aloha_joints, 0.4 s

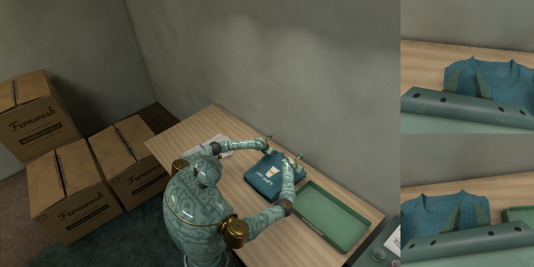R joints 82 8 -68 53 58 -69 -123, 758 -69 104, 66 10 -75, 15 -99 0, 32. L joints 82 18 -72 60 63 -67 -124, 757 132 102, 66 -9 -75, -14 -99 -1, 33. Torso joints 268. Base. Camera -204 -649 1428, 34 66 -67, 81 -57 -14
[1.437, 0.313, -1.253, 1.051, 1.092, -1.167, -2.156, 0.30, 1.424, 0.137, -1.178, 0.928, 1.008, -1.208, -2.138, 0.30, 0.268, 0.000, 0.000, 0.000]

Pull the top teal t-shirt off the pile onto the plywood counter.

[1.436, 0.212, -1.254, 0.812, 1.092, -1.040, -2.310, 0.30, 1.428, 0.041, -1.185, 0.684, 0.992, -1.044, -2.284, 0.30, 0.268, 0.000, 0.000, 0.000]
